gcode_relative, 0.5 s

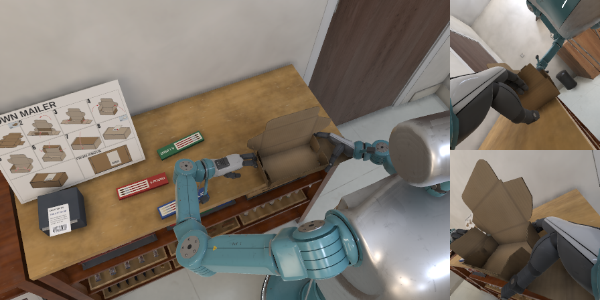R 412 -66 832, -2 97 -26, 100 3 2, 96, tips 14 -28 115, 22 120 116, 4 115 120. L 431 195 869, -2 -61 -79, 2 79 -61, 53, tips 15 -13 124, 21 -81 125, 4 -80 125. Base. Camera -40 516 1964, 45 -23 -87, -40 -91 3

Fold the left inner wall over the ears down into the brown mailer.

T2 G91 G1 X0.8 Y-36.8 Z7.8 A-7.4 B0.0 C-0.1 S53.4
